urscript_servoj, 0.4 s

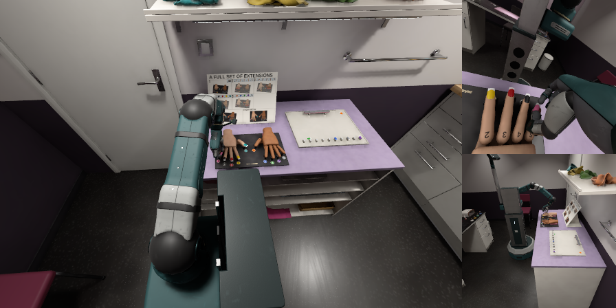R joints 100 61 68 89 -158, -49 -476 53, -21 10 -97, 45 89 -1, 10, tips 18 28 106, 18 62 108, 6 43 69. Torso joints 656. Base. Head -94 52. Camera -65 97 781, -4 -62 -78, -100 7 0
servoj([1.7413, 1.0707, 1.1880, 1.5579, -2.7641])
rq_move(229)
set_thumb([0.018, 0.028, 0.106])
set_index([0.018, 0.062, 0.108])
set_middle([0.006, 0.043, 0.069])
set_torso([0.656])
set_base([0.000, 0.000, 0.0000])
set_head([-1.6366, 0.9015])

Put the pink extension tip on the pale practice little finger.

servoj([1.7240, 1.0605, 1.2224, 1.5346, -2.7765])
rq_move(231)
set_thumb([0.017, 0.028, 0.105])
set_index([0.018, 0.060, 0.107])
set_middle([0.006, 0.043, 0.070])
set_base([0.000, 0.000, -0.0003])
